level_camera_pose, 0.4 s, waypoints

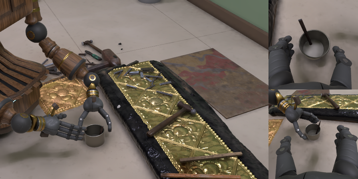R -260 986 1256, 71 45 54, 61 1 -79, 126, tips 0 -76 144, 23 74 146, 0 74 146, -23 74 146. L -178 1079 1346, 10 62 -78, -99 0 -13, 118, tips 0 68 146, 23 -68 147, 0 -67 147, -23 -67 147. Camera 1136, 0 54 84, 100 0 0
R435747564571545554561501421126t500500500i500500500m500500500r500500500 L456770587510562422401500487118t500500500i500500500m500500500r500500500

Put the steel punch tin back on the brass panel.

R435747564571545554561501421125t500501500 L456773584510562422401500487114t500498500i500501500m500501500r500501500
